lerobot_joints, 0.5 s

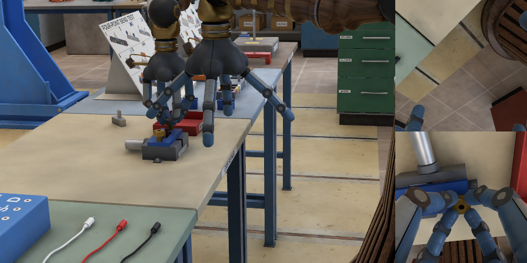R joints 28 57 -114 88 55 -69 -142, 566 -33 883, 0 -1 -100, -81 -58 0, 20, tips 0 -20 180, 21 0 179, 0 20 179, -20 0 178. L joints -68 -43 47 129 30 -96 123, 366 306 971, 0 0 -100, 0 -100 0, 195, tips 0 110 179, 146 0 157, 0 -110 179, -146 0 157. Torso joints 618. Base. Camera 107 1605 1352, 22 -93 -29, -98 -22 -4
{"right_j1.pos": 28.4, "right_j2.pos": 57.3, "right_j3.pos": -114.2, "right_j4.pos": 87.8, "right_j5.pos": 55.3, "right_j6.pos": -68.8, "right_j7.pos": -142.1, "right_grip.pos": 10, "right_thumb_x.pos": 0.0, "right_thumb_y.pos": -19.8, "right_thumb_z.pos": 179.5, "right_index_x.pos": 20.6, "right_index_y.pos": -0.1, "right_index_z.pos": 179.0, "right_middle_x.pos": 0.0, "right_middle_y.pos": 20.3, "right_middle_z.pos": 178.7, "right_ring_x.pos": -19.7, "right_ring_y.pos": 0.0, "right_ring_z.pos": 178.5, "left_j1.pos": -68.5, "left_j2.pos": -42.8, "left_j3.pos": 47.4, "left_j4.pos": 128.9, "left_j5.pos": 30.1, "left_j6.pos": -95.8, "left_j7.pos": 123.3, "left_grip.pos": 100, "left_thumb_x.pos": 0.0, "left_thumb_y.pos": 109.7, "left_thumb_z.pos": 178.9, "left_index_x.pos": 145.8, "left_index_y.pos": 0.0, "left_index_z.pos": 157.2, "left_middle_x.pos": 0.0, "left_middle_y.pos": -109.8, "left_middle_z.pos": 178.8, "left_ring_x.pos": -145.8, "left_ring_y.pos": 0.0, "left_ring_z.pos": 157.2, "t1.pos": 617.9, "forward.pos": 0.0, "left.pos": 0.0, "turn_left.pos": 0.0}

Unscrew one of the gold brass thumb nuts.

{"right_j1.pos": 30.8, "right_j2.pos": 53.0, "right_j3.pos": -110.2, "right_j4.pos": 87.7, "right_j5.pos": 51.7, "right_j6.pos": -72.4, "right_j7.pos": -122.1, "right_grip.pos": 14, "right_thumb_x.pos": 0.0, "right_thumb_y.pos": -23.9, "right_thumb_z.pos": 179.3, "right_index_x.pos": 24.7, "right_index_y.pos": 0.3, "right_index_z.pos": 178.8, "right_middle_x.pos": -0.2, "right_middle_y.pos": 23.7, "right_middle_z.pos": 178.6, "right_ring_x.pos": -22.6, "right_ring_y.pos": 0.0, "right_ring_z.pos": 178.5, "left_j1.pos": -68.5, "left_j2.pos": -42.8, "left_j3.pos": 47.4, "left_j4.pos": 128.9, "left_j5.pos": 30.1, "left_j6.pos": -95.8, "left_j7.pos": 123.3, "left_grip.pos": 100, "left_thumb_x.pos": 0.0, "left_thumb_y.pos": 109.7, "left_thumb_z.pos": 178.8, "left_index_x.pos": 145.4, "left_index_y.pos": 0.0, "left_index_z.pos": 157.5, "left_middle_x.pos": 0.0, "left_middle_y.pos": -109.8, "left_middle_z.pos": 178.8, "left_ring_x.pos": -145.4, "left_ring_y.pos": 0.0, "left_ring_z.pos": 157.5, "t1.pos": 617.7, "forward.pos": 0.1, "left.pos": 0.0, "turn_left.pos": 0.0}
